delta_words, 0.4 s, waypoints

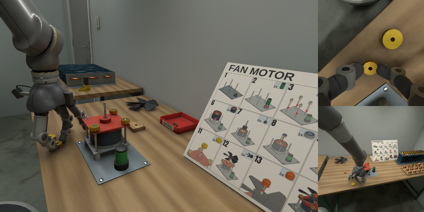R -282 286 470, 1 100 4, 17 -4 99, 19, tips 0 -24 175, 30 99 174, 0 19 177, -30 100 174. Camera 1111, 2 33 94, 100 -5 0

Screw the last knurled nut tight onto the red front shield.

R up 6 close 15t500509497i500496502m500487496r500495502
